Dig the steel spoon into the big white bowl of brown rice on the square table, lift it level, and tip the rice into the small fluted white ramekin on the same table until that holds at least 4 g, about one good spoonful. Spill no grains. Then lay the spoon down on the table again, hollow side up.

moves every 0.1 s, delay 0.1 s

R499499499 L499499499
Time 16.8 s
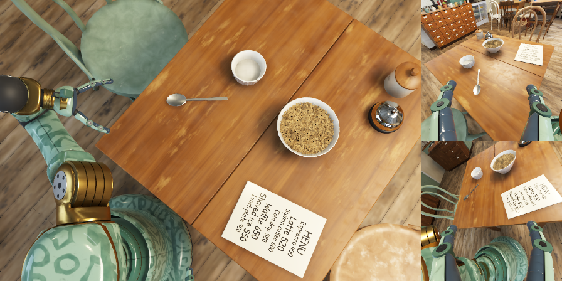C576 R501666223516564575576541449083t500451596i500549597e502681145 L449669305589546505497517402083t500550596i500451597e393709314

R499497499 L499497499e490497493
R498490500e500494503 L498491499e476487481
R497482500500500499500e499487504 L497483500500500499500e469476475
R498476499e499482505 L498476500e471467477
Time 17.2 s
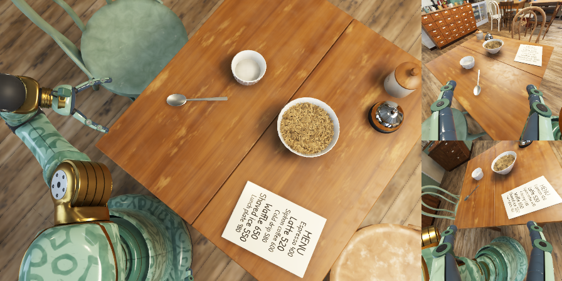C576 R501660223516564575576540449083t500450596i500549597e502678146 L448664305589545505497517401083t500550596i500451597e385703307

R499473499e499479505 L499473499e476462483
R499476500e498480503 L499476499e484468490
R499480500e497483501 L499480500e492475496
R500480500e497483501 L499480500e494476499
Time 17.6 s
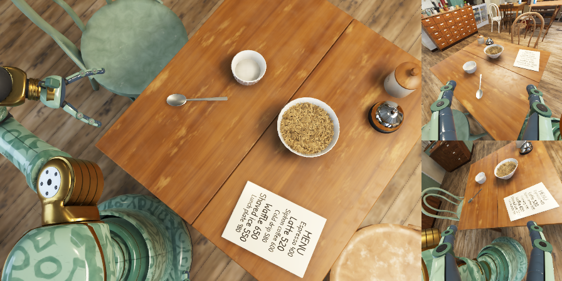C576 R501650223516564575576540449083t500450596i500549597e501669148 L448654305589545505497517401083t500550596i500451597e378690302

R500482499e497485501 L499482500e495478500
R499485499e497487501 L500484500e496480500
R500485500e497487500 L500484500e497480499
R500488500e496489499 L499487500e497484498
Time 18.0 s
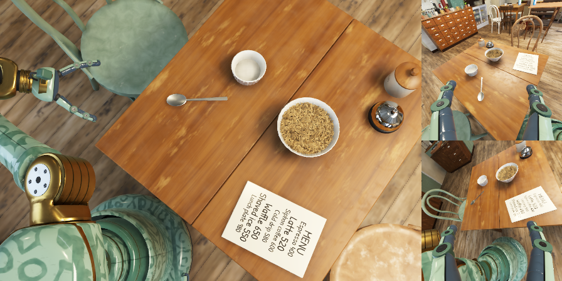C576 R501643223516564575576540449083t500450596i500549597e500663148 L449647306589545505497517401083t500550596i500451597e376681301

R500495500500500501500
hold
hold
hold
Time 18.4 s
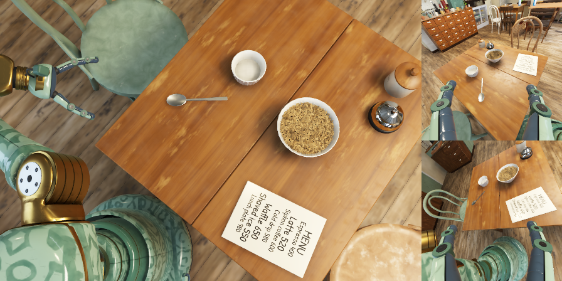C576 R501643223515564575576541449083t500450596i500549597e499661148 L449646306589545505497517402083t500550596i500451597e376679301

hold
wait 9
L501503503500500504500t500494500i500508500e502496505
L505507507499500507500t500488496i500512496e506493511
L511513513498499512500t500488495i500511495e510492519
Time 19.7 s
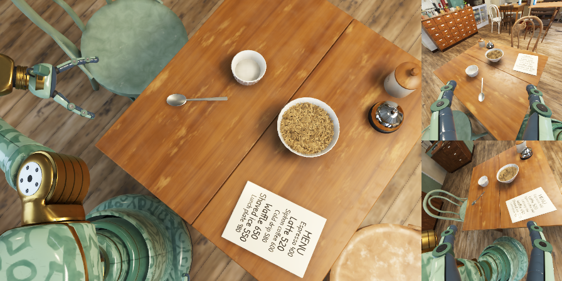C576 R501643223515564575576541449083t500450596i500549597e499661148 L450648307586550504496516401074t500543596i500458597e377678303

L516520517498498516500t500490492i500513489e518490526
L523528520497498521500t500487490i500511490e521485529
L528534521497498525500t500489493i500510493e518475527
L531539520497497528500t500492496i500510497e521467528
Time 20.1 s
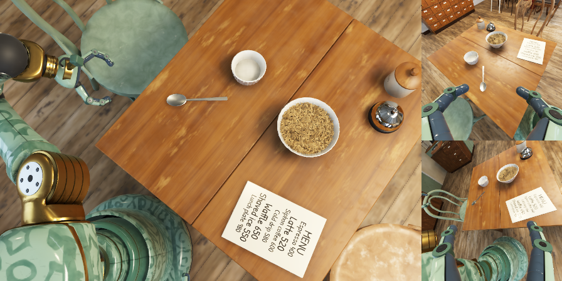C576 R501643223515564575576541449083t500450596i500549597e499661148 L459660316567574503494510401043t500527586i500473586e384671314

L532543517497497528500t500490499i500510499e529468529
L532546514497497528500t500488498i500504498
R499500499 L531548512498496529500t500482493i500513493
L530549510498496529500t500499499i500504499
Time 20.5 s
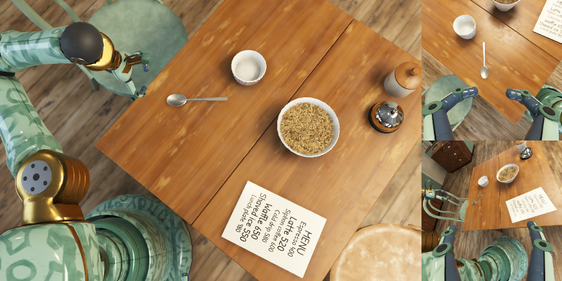C576 R501643223516564575576541449083t500450596i500549597e499661148 L471678322536593501496503400025t500516584i500481584e399659327

L529549509498496529500t500496498i500515493
L528548509499496529500t500506504i500498504
L526546509500496528500t500498499i500508498
L522540508500497525500t500504502i500493504
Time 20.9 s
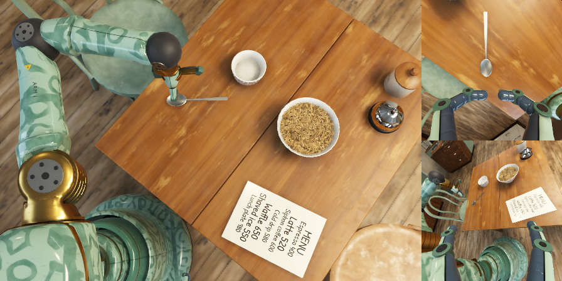C576 R501643223516564575576541449083t500450596i500549597e499661148 L484702327487599499502499400013t500513583i500490582e426659335

L517531507500498520500
L512521505500498514500i500493503
L508513503500499508500
L504506501500500504500
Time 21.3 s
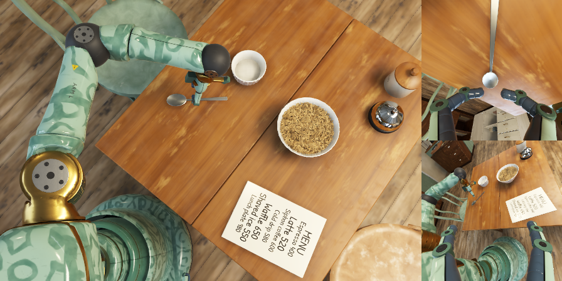C576 R501643223515564575576541449083t500450596i500549597e499661148 L490712330465594498505500400020t500516584i500485585e442664334

hold
hold
hold
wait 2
L498498499
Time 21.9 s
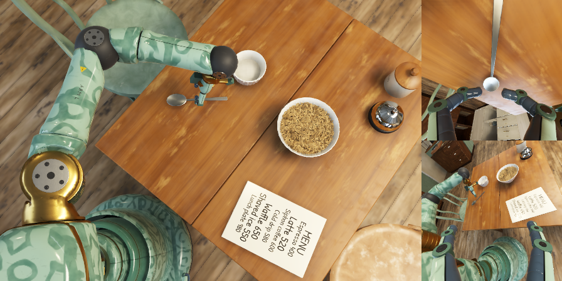C576 R501643223515564575576541449083t500450596i500549597e499661148 L490713330464593498505500400021t500516584i500484585e443664333

hold
L499498499
hold
hold
L498502499500500504500
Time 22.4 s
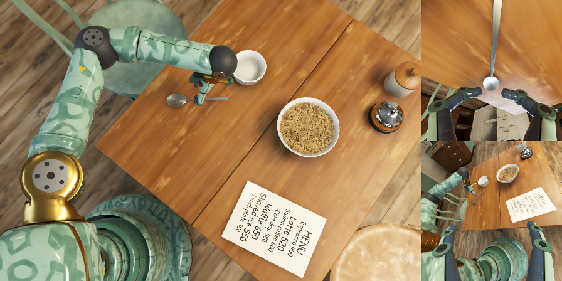C576 R501643223515564575576541449083t500450596i500549597e499661148 L490712330463593498505500400021t500516584i500484585e442664334

L496505499500500508500e511500498
L493510498500500514500
L491514499500499518500
L491517499499499520500
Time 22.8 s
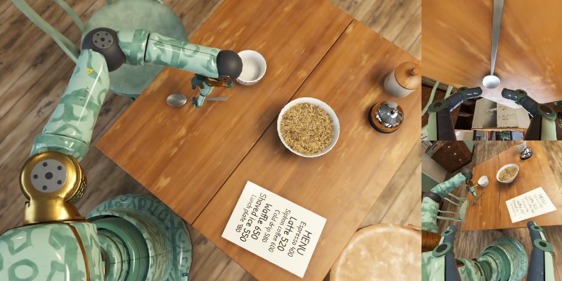C576 R501643223515564575576541449083t500450596i500549597e499661148 L487718330444583497506500400021t500516584i500484585e448665332

L492516498499500518500
L494514498500500513500
L496511499500500507500
L498509500
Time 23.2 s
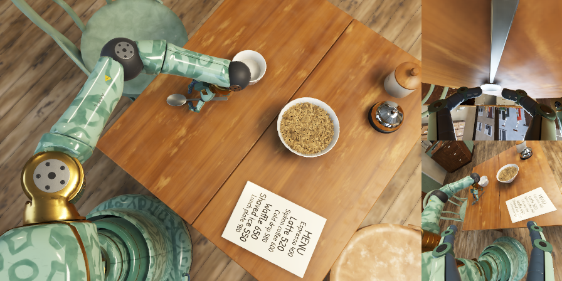C576 R501643223515564575576541449083t500450596i500549597e499661148 L485723329431572496506500400021t500516584i500484585e455670330

L499507499
L499505499
L499503499
hold
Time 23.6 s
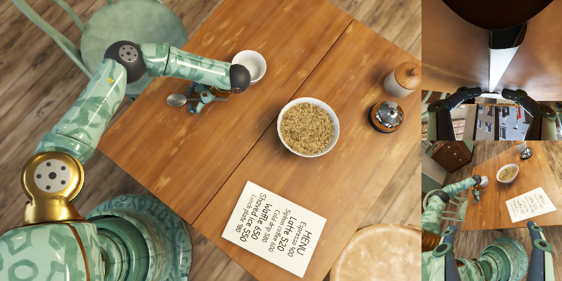C576 R501643223516564575576541449083t500450596i500549597e499661148 L484725329431572496506500400021t500516584i500484584e455670329

Lt500500501
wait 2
L499502500
L498502500t500500502
hold
Li500501502
hold
Lt500501502
Lt500496501i500505501
hold
Li500505500
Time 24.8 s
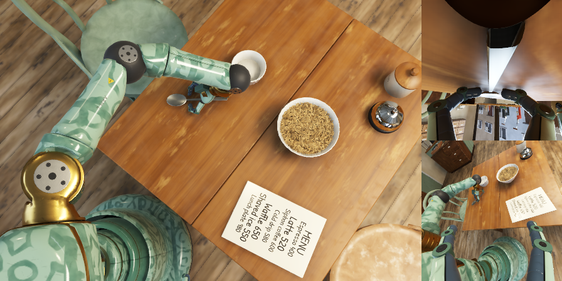C576 R501643222515564575576541449083t500450596i500549597e499661148 L484725329431572496506500400017t500514584i500486585e455670329

Lt500497500i500505500
Li500505500
hold
Lt500497501i500504501
Lt500497501i500504501
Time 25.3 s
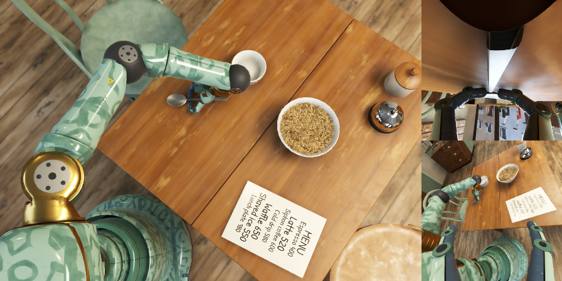C576 R501643222515564575576541449083t500450596i500549597e499661148 L484725329431572496506500400006t500509584i500492584e455670329

Lt500497501i500504501
Lt500497501i500501501
Lt500497501i500499501
Lt500497501
Lt500497501
L498502500t500497501
Lt500497501
Lt500501500i500501500
Lt500500499i500505498
Lt500499498i500506497
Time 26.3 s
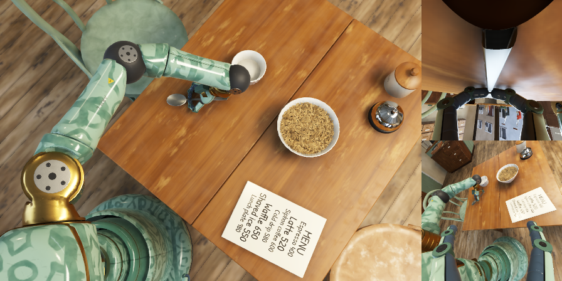C576 R501643222515564575576541449083t500450596i500549597e499661148 L484725329431572496506500400003t500505583i500492584e455670329

Lt500498499i500505498
hold
Li500504499
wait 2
L498499500t500496498i500507497
L498497500t500495498i500509496
L499493499t500495497
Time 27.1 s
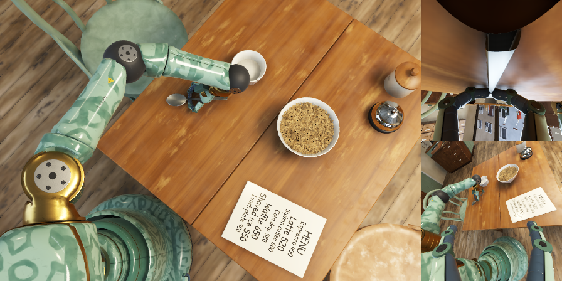C576 R501643223515564575576541449083t500450596i500549597e499661148 L484725329431572496506500400002t500506584i500493584e455670330

L499490499t500496498i500506497
L499486499t500498499i500503498
L499484499
L499486499e500492501
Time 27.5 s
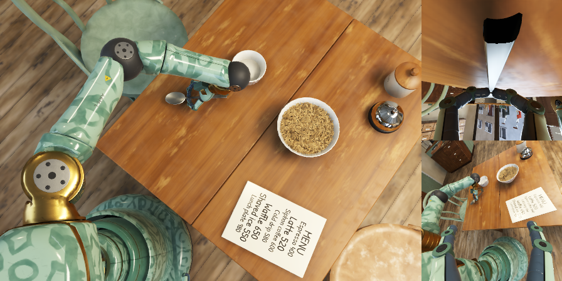C576 R501643223515564575576541449083t500450596i500549597e499661148 L484719329431572496506500400002t500506584i500493584e453669330

L499489499t500497498i500504498e503491500
L499493500
hold
hold
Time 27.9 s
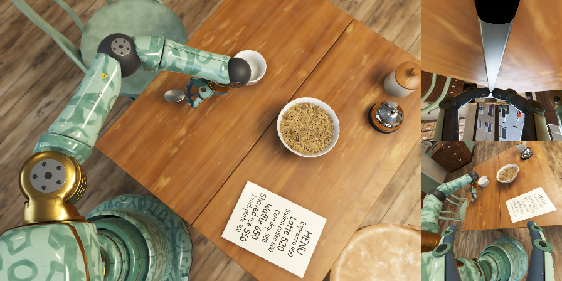C576 R501643223515564575576541449083t500450596i500549597e499661148 L484717330431572496506500400002t500506584i500493584e453666331

hold
L500496498500504500500t500496498i500506497
L501492498500508499500t500496497i500506496e505494499
L502487498500514498500e503488500
L503483498500521498500i500507496e503486500
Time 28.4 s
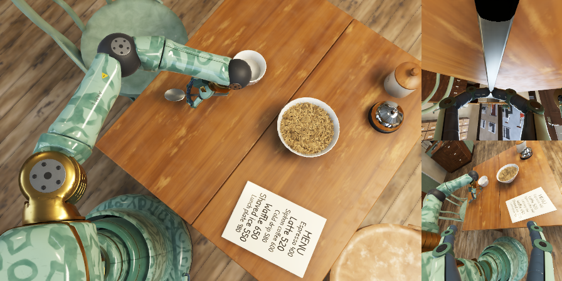C576 R501643223515564575576541449083t500450596i500549597e499661148 L484715329431573502497500400002t500505584i500493585e453663331

L505479497500527498500e502484500
L507477496499530497500e503482499
L510477495498532497500e502484499
L512478494498533497500e502487499
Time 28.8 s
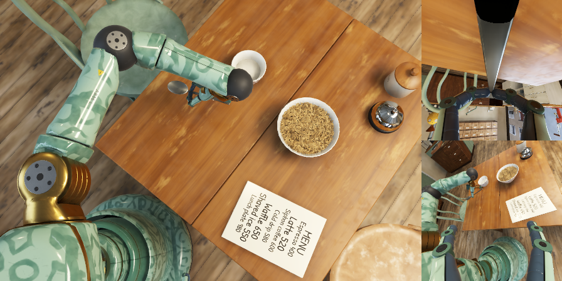C576 R501643223516564575576541449083t500450596i500549597e499661148 L488705329443576531452499412002t500505584i500493585e453656331

L514481493498533497500e502491499
L516483492498533497500e502492498
L518486491497533498500
L519488491497533498500
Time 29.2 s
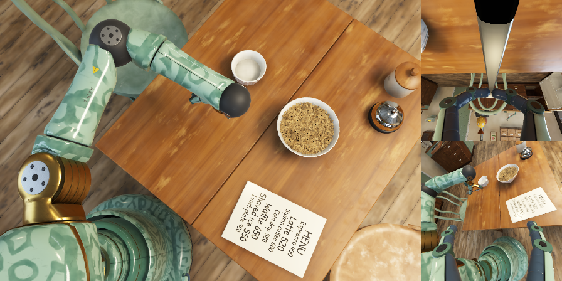C576 R501643223515564575576541449083t500450596i500549597e499661148 L495699326463579549420500440002t500505584i500493585e454653330

L521491490496532498500
L522493489496532499500
L523494489495532499500
L523495489493532500500
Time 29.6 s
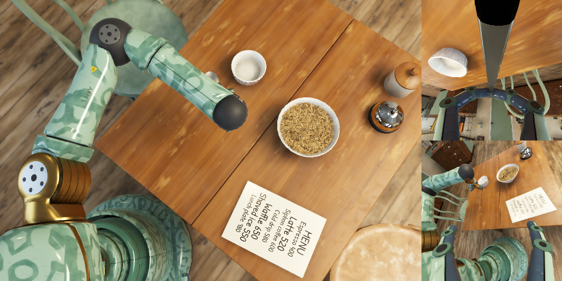C576 R501643223515564575576541449083t500450596i500549597e499661148 L506695322494583555400500490002t500505584i500493585e454651330

L524496489491532501500e501495499
L524496489490532502500
L524496489489531503500
L523497488489531504500
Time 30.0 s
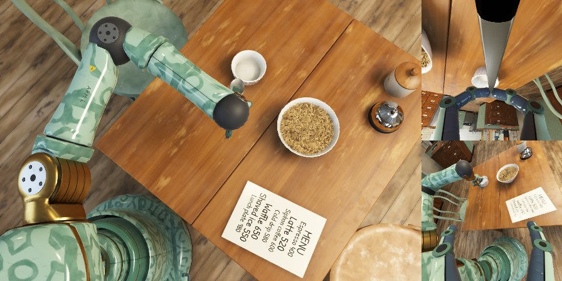C576 R501643223515564575576541449083t500450596i500549597e499661148 L516694318513590543405499532002t500505584i500493585e455650330

L523497489490531506500
L522498489491531507500
L522500489492531508500
L520501490493531508500e520496489
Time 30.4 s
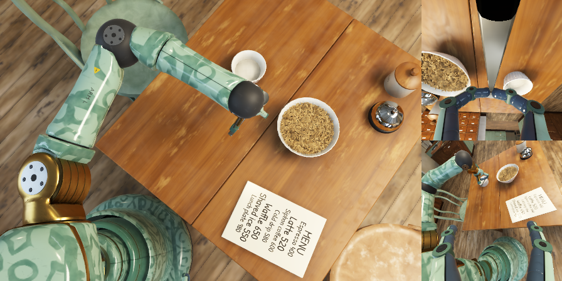C576 R501643223515564575576541449083t500450596i500549597e499661148 L526694313519596521429499570002t500505584i500493585e460650327

L518503491493530510500
L516505492494529511500
L514507493495527513500
L511507494496524515500
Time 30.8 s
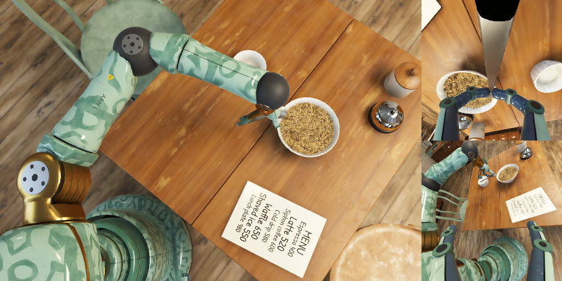C576 R501643223516564575576541449083t500450596i500549597e499661148 L535697309507600503470499595002t500505584i500493585e470650321

L508506495497519515500
L505506497498514513500
L502504498499509510500
L501502498499505507500
